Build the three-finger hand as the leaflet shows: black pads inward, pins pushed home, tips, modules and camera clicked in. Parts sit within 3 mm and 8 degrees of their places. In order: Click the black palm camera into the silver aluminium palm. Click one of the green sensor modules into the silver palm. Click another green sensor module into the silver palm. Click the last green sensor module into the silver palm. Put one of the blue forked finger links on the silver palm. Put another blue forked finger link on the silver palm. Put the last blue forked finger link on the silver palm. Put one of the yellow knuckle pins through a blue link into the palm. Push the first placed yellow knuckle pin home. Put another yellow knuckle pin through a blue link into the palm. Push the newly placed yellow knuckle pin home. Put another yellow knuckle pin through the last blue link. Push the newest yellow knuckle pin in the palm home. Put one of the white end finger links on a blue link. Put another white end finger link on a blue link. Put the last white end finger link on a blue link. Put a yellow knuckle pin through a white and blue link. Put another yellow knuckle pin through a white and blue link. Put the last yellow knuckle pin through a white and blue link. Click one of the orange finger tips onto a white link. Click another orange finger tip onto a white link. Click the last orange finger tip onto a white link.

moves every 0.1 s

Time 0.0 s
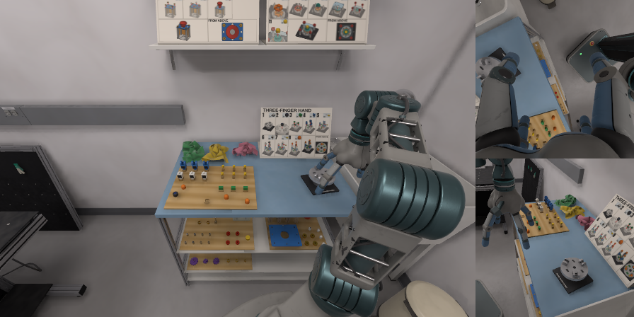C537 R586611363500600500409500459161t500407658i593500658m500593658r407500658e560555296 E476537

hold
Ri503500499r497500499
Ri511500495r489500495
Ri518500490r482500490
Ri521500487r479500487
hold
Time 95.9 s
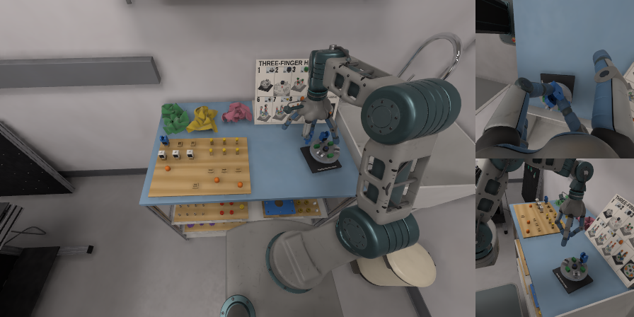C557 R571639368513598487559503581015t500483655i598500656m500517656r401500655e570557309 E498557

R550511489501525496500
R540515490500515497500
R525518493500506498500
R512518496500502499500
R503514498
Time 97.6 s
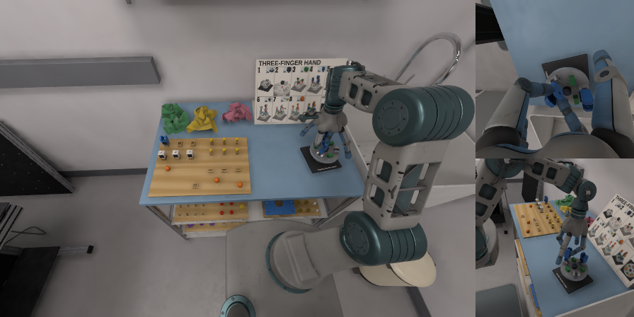C557 R585650365515598485574499568015t500483655i598500656m500517656r401500655e576559308 E498557

R500502500504500503500e506503490
R503501497506500505500
R504501495507500506500
R504503496507500507500
R504503496506500506500
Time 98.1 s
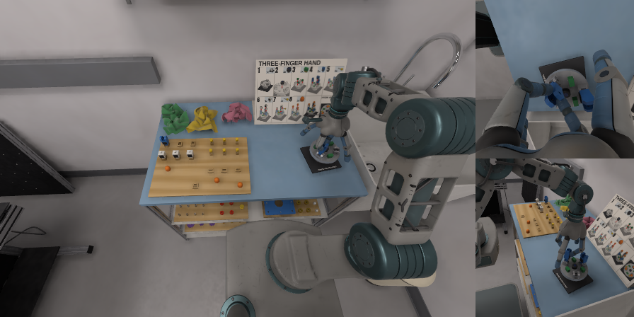C557 R586651364507600495574498568015t500483655i598500656m500517656r401500655e580559300 E498557

R504503496505500505500
R502504497504500504500
R501505498503500503500
R500505499
R500505500
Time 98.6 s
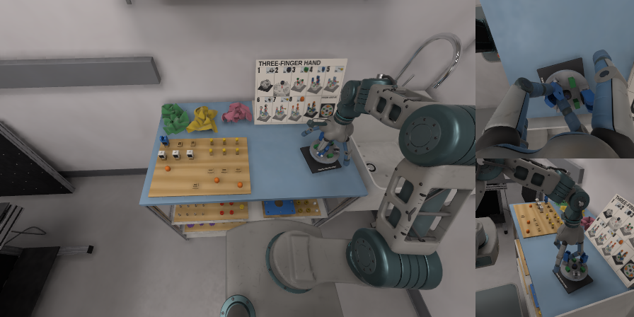C557 R587653363501600501574498568015t500483655i598500656m500517656r401500655e583558296 E498557

R500504500
R501503500t500522487i499500500m500463472r501500500
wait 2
Rt500521488m500465474
Rt500511495m500482490
Rt500499500m500501500
R500500500t500498500m500502500
Rt500496500m500504500
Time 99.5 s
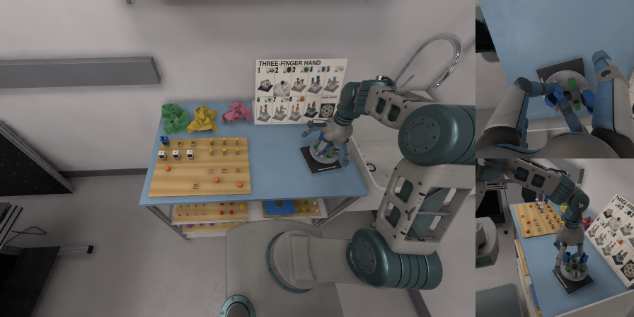C557 R587655363501600501574498568020t500480656i597500656m500519656r403500656e583558297 E498557

hold
R500499500
R500489500t500498500i509500495m500503500r491500496
R498479500t500498501i515500492m500503501r486500492
R491474501500499500500t500497501i515500491m500504501r485500491
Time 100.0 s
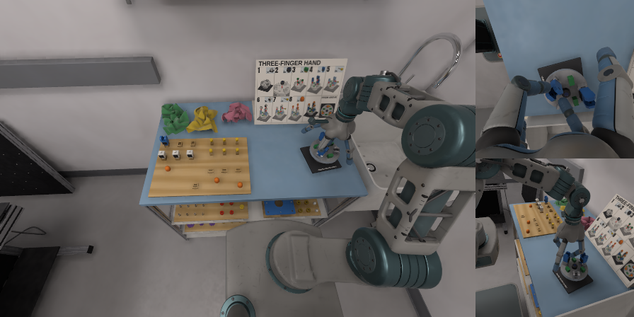C557 R587649363501600502574498568028t500477656i607500651m500523656r394500651e583557295 E498557

R481475503500498500500i514500490r486500490
R464481507500494500500t500498501i514500490r488500491
R450487509500488500500i511500491
R442492511500482500500r494500496
R440496511500477499500i503500497r496500497
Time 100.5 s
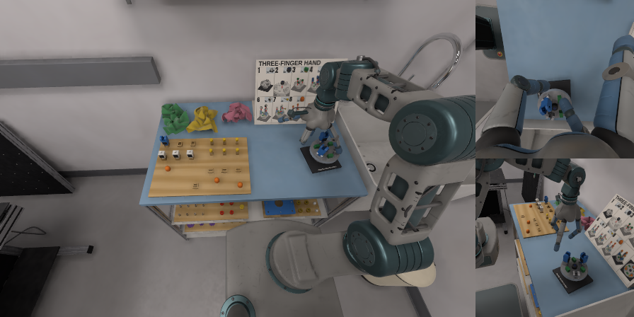C557 R564641367501600502558498581032t500474657i623500639m500525657r379500641e577555297 E498557

R439499511500473499500r496500497e478505517
R438501511500472499500e476508519
R439502511500472499500
R439503511501472499500
R439504511501472499500
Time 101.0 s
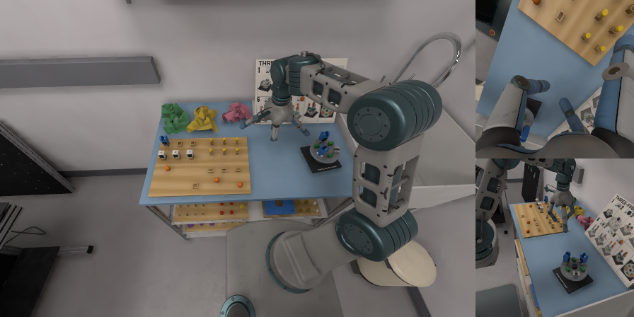C557 R532641372502600503511496599032t500474657i624500638m500525657r376500638e563557307 E498557

R439504510500472498500
R439505511500472498500
R438506511500472499500
R439506510500472500500e464516522
R439506510500472500500
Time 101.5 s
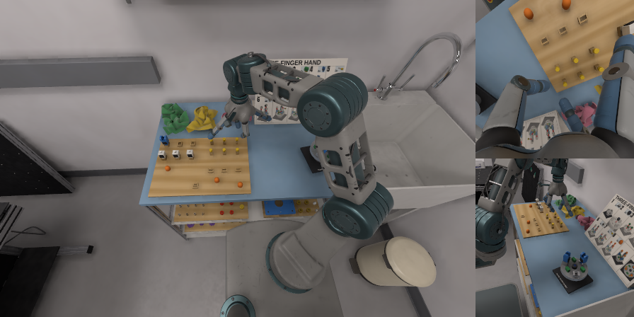C557 R500644378503600504460498592032t500474657i624500638m500525657r376500638e545563320 E498557

R439507509499472500500
R439508509499471500500
R439508509499471500500
R439508509499471501500
R439509508499471501500
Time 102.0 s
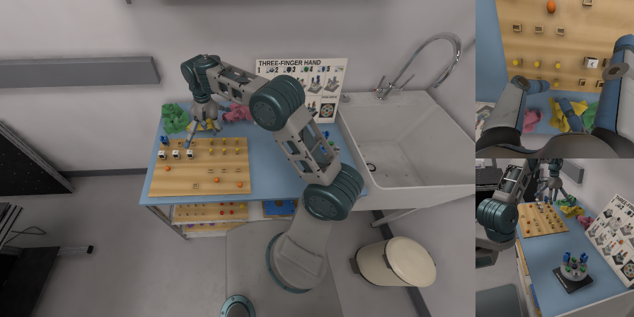C557 R467648382502600502419500558032t500474657i624500638m500525657r376500638e522573333 E498557

R440509508499471501500e454527518
R439509507499472501500
R439510507499472501500
R438511506500473501500
R440511505500476501500
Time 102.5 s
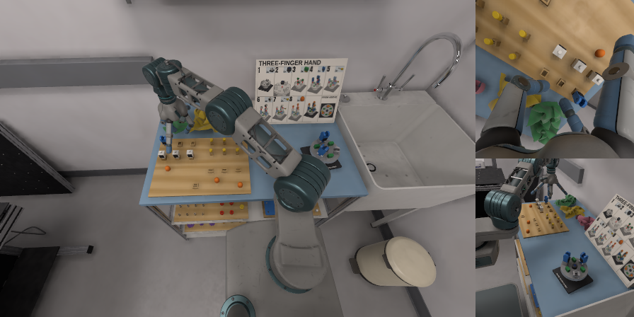C557 R435653386501600499401501511032t500474657i624500638m500525657r376500638e495587341 E498557

R445511503500483501500
R452511503501490501500
R464509502501495501500
R476507501501498501500
R488508502
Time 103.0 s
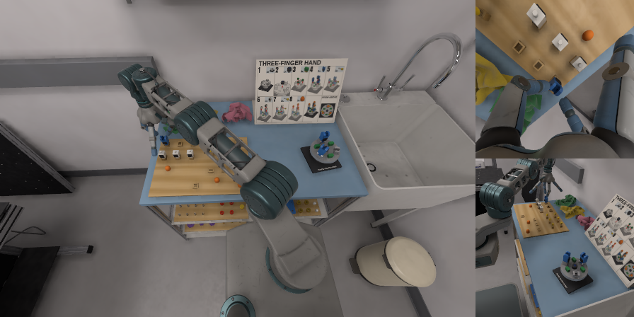C557 R416659386500600499400500496032t500474657i624500638m500525657r376500638e472597341 E498557

R495510502
R499507502
hold
hold
hold
hold
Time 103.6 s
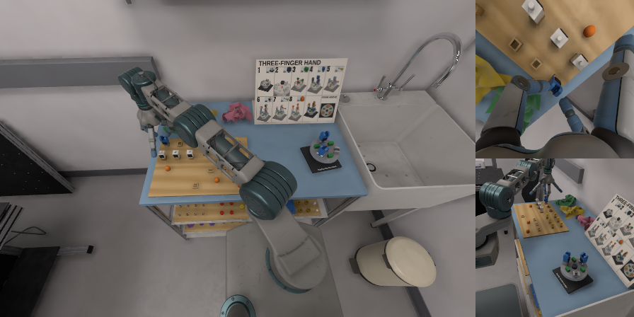C557 R415661387500600500400500496032t500474657i624500638m500525657r376500638e471600341 E498557

R500507500
R501513499500500499500e499501497
R501516500e498499497
R500512500e500500498
R500507500
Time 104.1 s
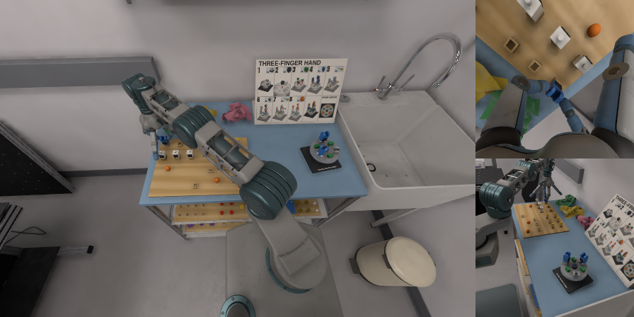C557 R415667387501600500400500496032t500474657i624500638m500525657r376500638e470600341 E498557

hold
R500500500
hold
hold
Rt500505500m500496500
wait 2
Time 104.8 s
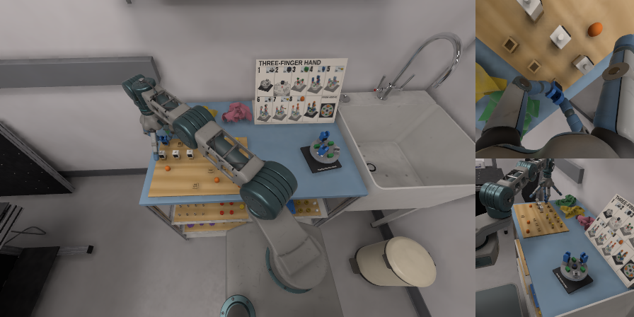C557 R415667387501600500400501496027t500478657i624500638m500523657r376500638e470601341 E498557

Rt500504498m500493497
Rt500513493i497500502m500479489r503500503
Rt500521487i494500506m500468480r507500506
Rt500519489i493500506m500471482r507500506
Rt500519490i493500505m500470482r507500506
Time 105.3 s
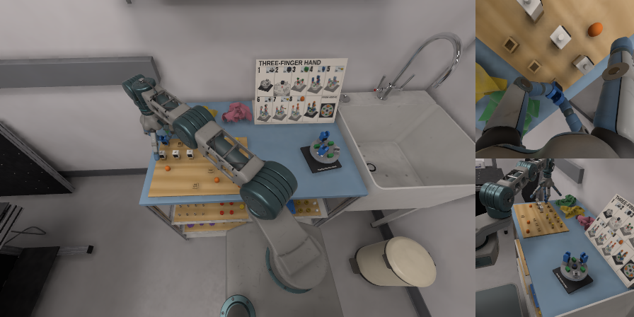C557 R415667387501600500400501497021t500481655i619500642m500521656r381500643e470601341 E498557

R500495500t500520489i493500505m500467479r507500505
R500487500i493500505m500466478r507500505
R504481500i493500505r507500505
R512480500i493500505r507500505
R527481502500501500500i493500505r507500505
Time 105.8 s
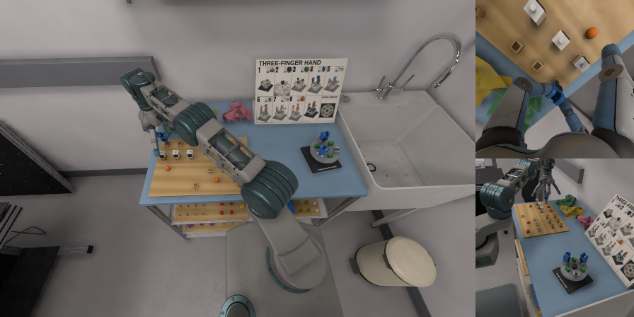C557 R417661387501600500400501496021t500481656i609500650m500521656r391500650e472596341 E498557

R542481502500504500500i493500504r504500503
R554482501499508499500i496500502r500500499e551468503
R560483501498512499500i499500500r497500498e553470503
R561486501497516498500i498500501
R562487500496520497500i496500502
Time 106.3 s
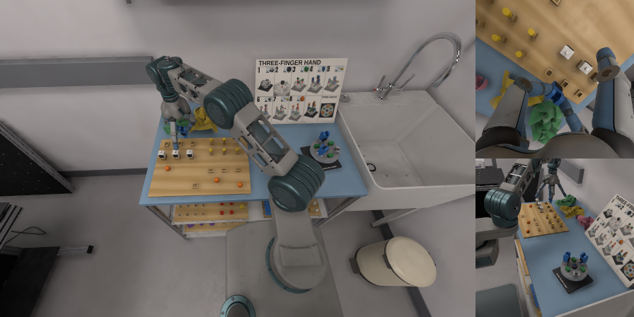C557 R444652388502600499401502513021t500481656i603500653m500521656r392500651e497579341 E498557

R562488499496522497500
R563488500496523497500
R563489500495523496500
R563490499495523495500i498500501
R563491498495523495500
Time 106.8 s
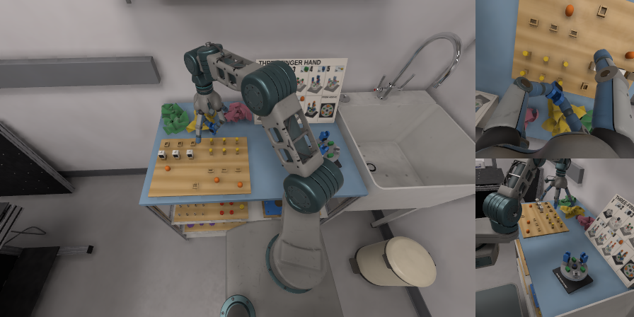C557 R477646387506599491415510551021t500481656i599500655m500521656r392500651e519567339 E498557

R563491498496523496500
R563492498496523496500e539490495
R563493497496522496500
R564493496497521496500
R563493496498521496500
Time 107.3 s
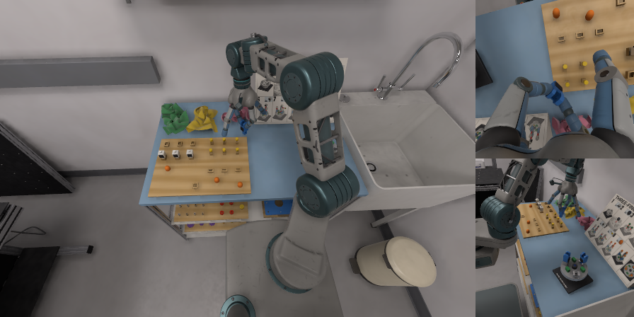C557 R510642385507598483443518580021t500481656i598500656m500521656r392500651e540561335 E498557

R563493495499520497500
R563494494499519498500
R563494493500519498500
R562495493500519498500
R562495492500518498500
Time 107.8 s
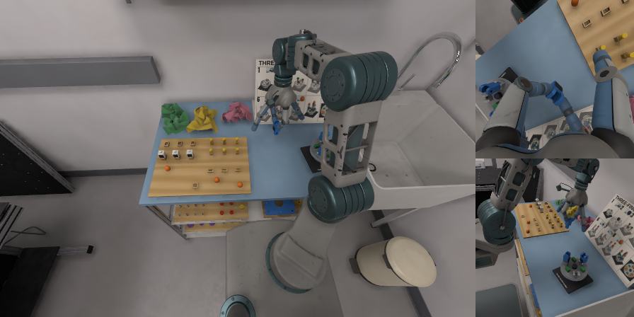C557 R543639382503598480475520595021t500481656i598500656m500521656r392500651e557556328 E498557

R563496491500518499500
R563496490501518499500e532498484
R562497490501519499500
R562498489500519499500
R562500488499518500500
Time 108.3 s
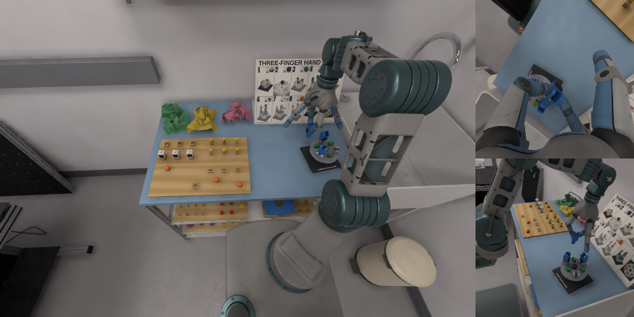C557 R576637377498598481509519598021t500481656i598500656m500521656r392500651e573555320 E498557

R561502487499516500500
R559504486499513499500
R551509487499509499500t500519490i499500500m500466477
R540515488499505499500
R526518491
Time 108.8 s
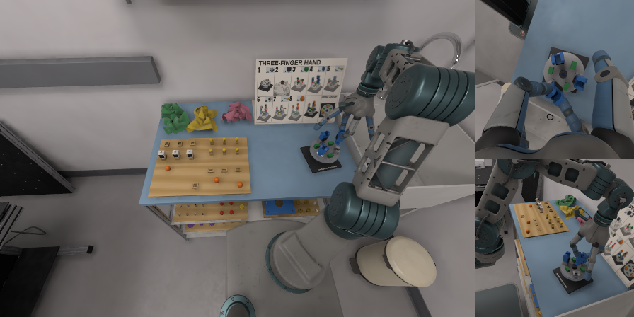C557 R604641370493598480529521593021t500481656i597500656m500521656r392500651e585557318 E498557

R511519495
R501515498
hold
hold
hold
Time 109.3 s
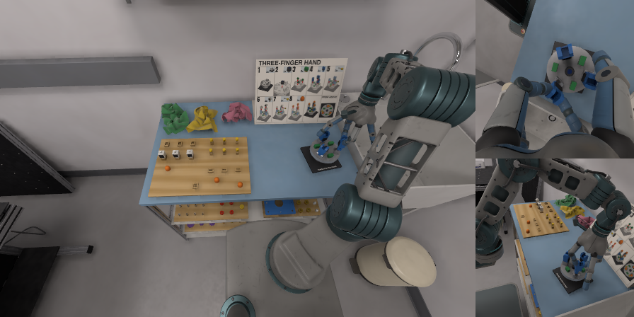C557 R607647369494598480529521593021t500480656i597500656m500520656r392500651e587558319 E498557

hold
hold
R500500501498501502500t500519490m500467478
R499501501497501504500
R500503502497500503500
R501503502
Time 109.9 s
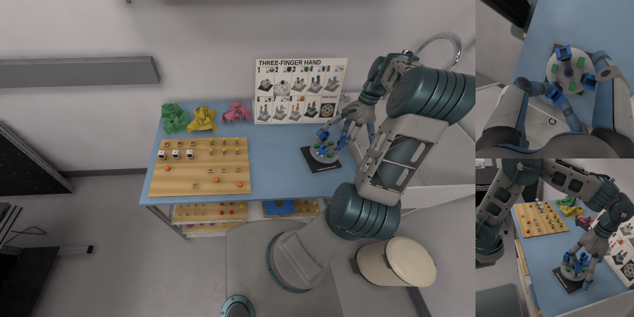C557 R606648369491597477529525593021t500480656i597500656m500520656r392500651e588559321 E498557

R501502502
R501502503
R501501502502500499500
R500501500504500499500
R499501497507500498500
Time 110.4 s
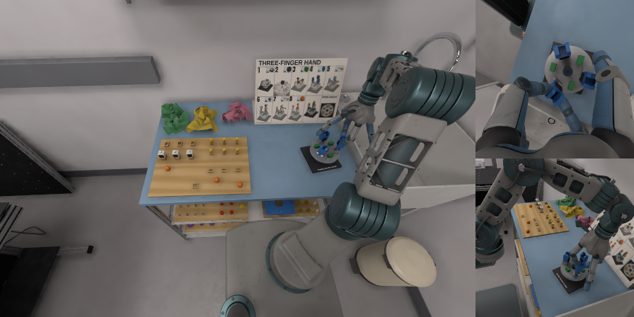C557 R607648370491597479529523593021t500480656i597500656m500520656r392500651e588559321 E498557

R498502495509500497500
R498502495509500497500
R499503496508500498500
R499504496507500498500
R499504497506500498500
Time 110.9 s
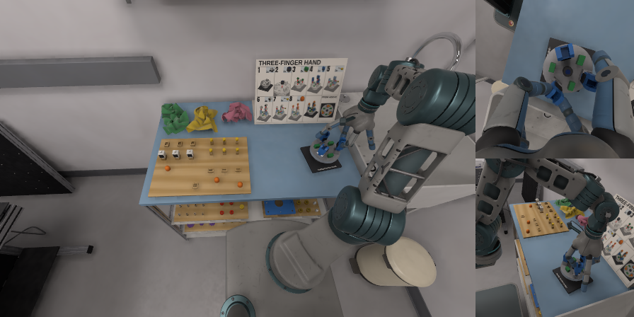C557 R606650368496600492529508595021t500480656i597500656m500520656r392500651e586555311 E498557

R499504497504500499500
R500506499
R500506500
R500504500
R500503500
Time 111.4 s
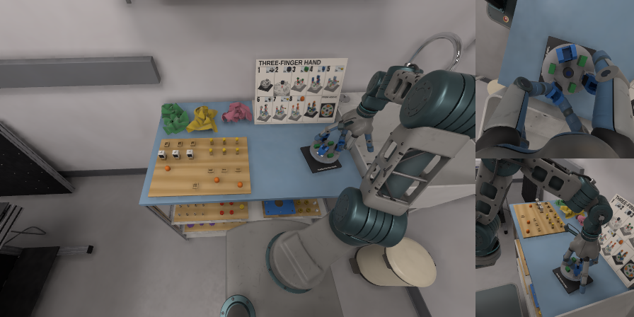C557 R606653367497600496529505595021t500480656i597500656m500520656r392500651e587554310 E498557

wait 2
Rt500516492m500472483
Rt500507497m500488494
Rt500499500m500501500
Rt500497500m500503500
Rt500496500m500505500
R500499500
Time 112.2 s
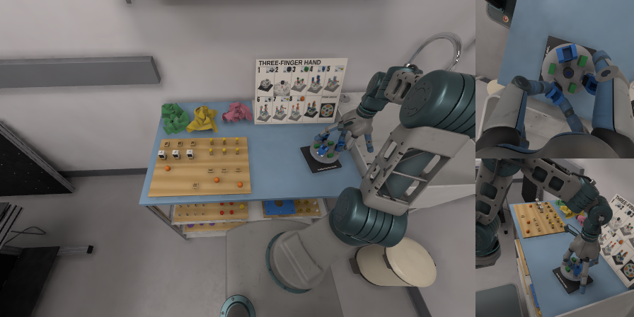C557 R606653367497600496529505596029t500476656i597500656m500524656r392500651e587554310 E498557

R500489500t500497500e502499494
R500480501t500497500i511500494m500502500r494500495
R501478500t500497501i518500490m500502501r489500492
R500482501t500497501i518500489m500503501
R500490500i516500489r491500492
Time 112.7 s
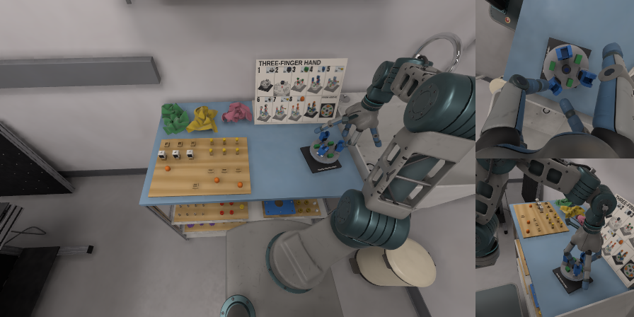C557 R606645367497600496529505596037t500472657i613500647m500527657r382500644e586553307 E498557

Ri511500491
R500500500i508500493r495500495
hold
Ri503500498
Rt500482501i487500510m500493501r506500505
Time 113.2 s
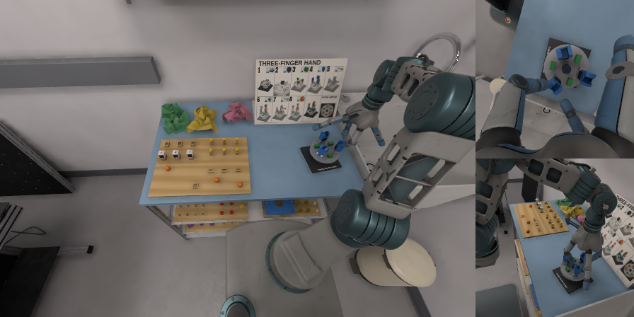C557 R606644367497600496529505596038t500471657i623500639m500528657r377500639e586553306 E498557

Rt500470505i485500511m500484494r515500512
Rt500470504i485500511r513500510
Rt500469500i484500510m500485493r515500511
Rt500469496i484500509m500485491r516500510
Rt500469494i483500508m500486491r516500509
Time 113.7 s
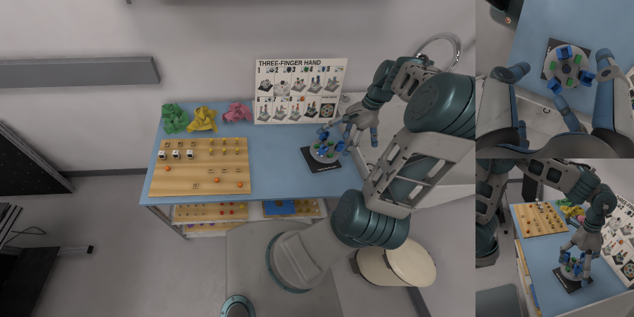C557 R606644367497600496529505596066t500422659i599500655m500507649r397500654e586553306 E498557

Rt500470491i483500507m500486491r517500508
Rt500471487i483500506m500487490r517500507
Rt500473485i482500505m500488489r517500506
Rt500480488i482500504m500488489r518500505
Rt500487491i482500504m500489488r518500505
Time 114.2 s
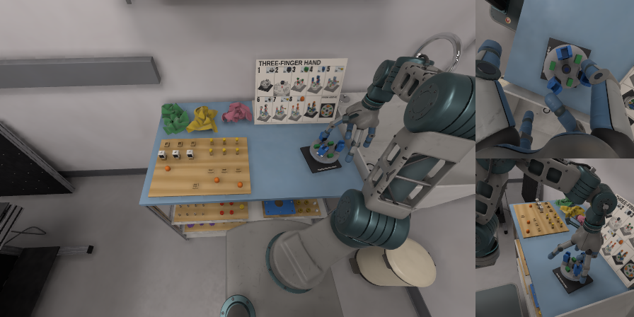C557 R606644367497600496529505596088t500382642i574500663m500489634r422500664e586553306 E498557

Rt500490493i482500502m500490487r518500504
Ri482500502m500490487r518500503
R499498501i482500501m500492488r518500502
R492493505i482500500m500494490r518500501
R481489510501501501500i482500499m500497492r518500500
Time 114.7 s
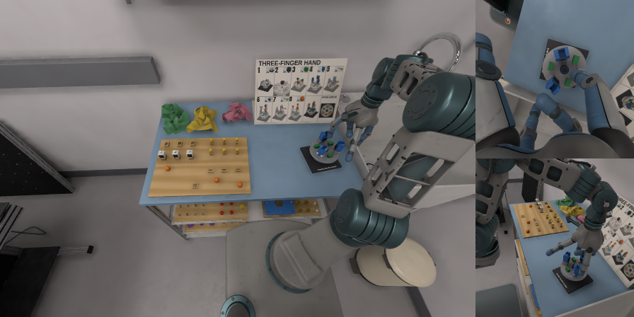C557 R604643369496600496529505595084t500374636i549500666m500476617r448500668e585553307 E498557

R465489516502503504500i482500498m500499493r514500499
R453493519502507507500i482500497m500499494r511500499
R445500518502510513500i485500497m500500494r508500499
R442505516502512518500i489500497m500500494r507500498
R441510512500515523500i493500497m500500494
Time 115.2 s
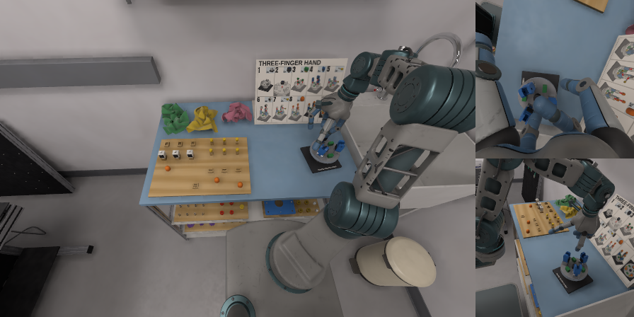C557 R577641378477597502543509590083t500374636i527500662m500475608r463500666e581553311 E498557

R440514509498516525500i495500497m500500494r505500498
R440518506494517526500i496500497m500500494r505500498
R440520504490519527500i496500497m500501494r506500498
R441523502485520526500i497500498m500501495r506500498
R442525499481521524500r505500497
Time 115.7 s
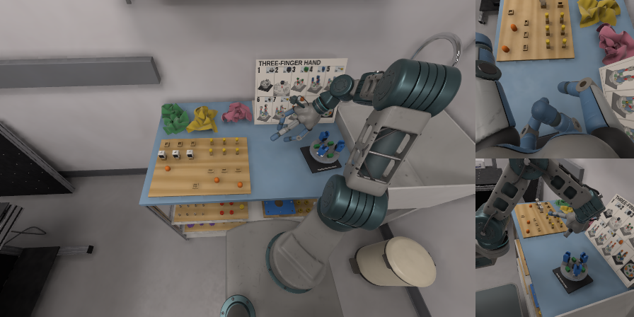C557 R545651380438579500559546566083t500374636i521500658m500476599r471500663e582558325 E498557

R442527496477522522500r505500497
R444528495474523521500r504500497e501531539
R447529494472522521500r505500497
R451529492472519520500r505500497
R455526491478514515500r504500497
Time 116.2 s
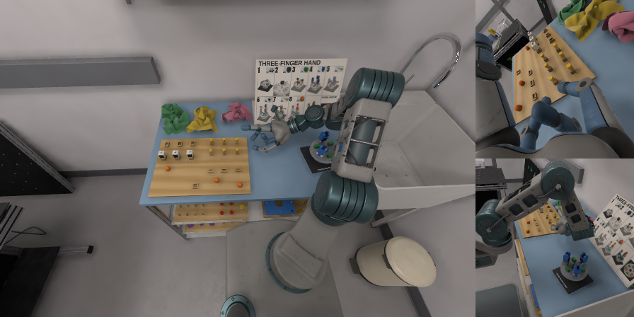C557 R516665377414551496551585512084t500374636i520500658m500476598r478500659e581574346 E498557

R461523492486509510500r503500498
R472517494493505505500
R481512498
R490506499
hold
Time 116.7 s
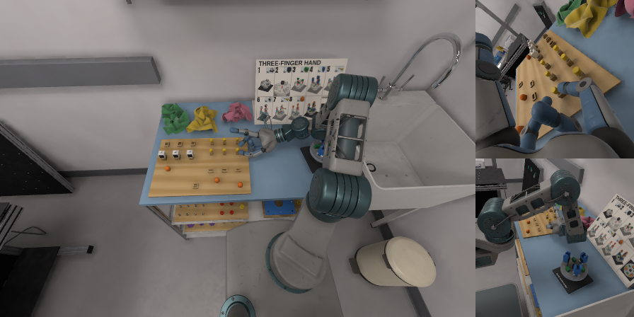C557 R505671375411546497546589501084t500374636i520500658m500476598r480500657e576583354 E498557

R500500500
hold
hold
R496502500
R491504500
R489505500
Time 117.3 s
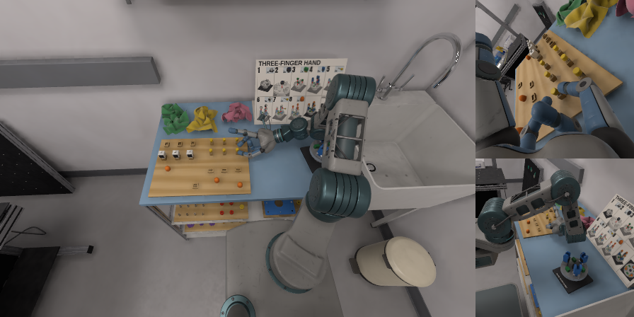C557 R503672375411546497546589501084t500374636i520500658m500476598r480500657e574584355 E498557

R492504500
R496502500
hold
hold
hold
Ri493500500r507500500
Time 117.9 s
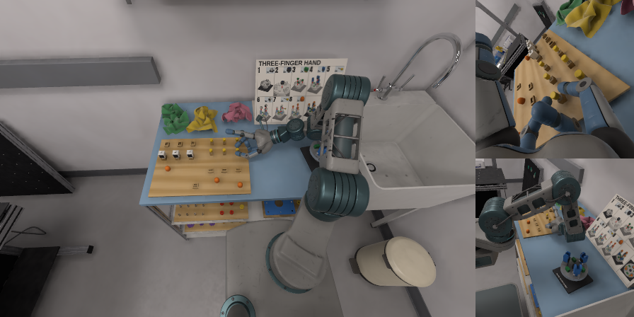C557 R501673375411546497546589501084t500374636i520500658m500476598r480500657e572584356 E498557

hold
Ri493500500r507500500
Ri495500500r505500500
Ri493500499r507500499
Ri490500497r508500499
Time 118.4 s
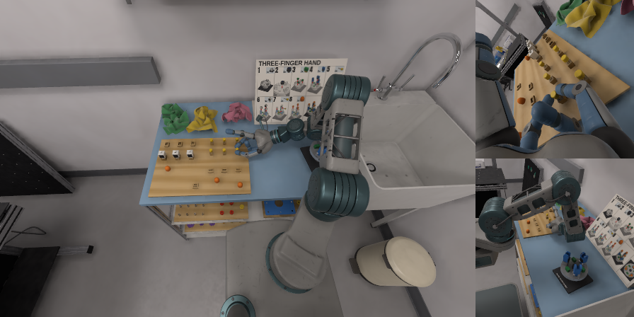C557 R501673375411546497546589501084t500374636i515500659m500476598r485500659e572584356 E498557

Ri488500496r510500497
Ri486500493r512500495
Rr514500493
Ri489500494r513500493
hold
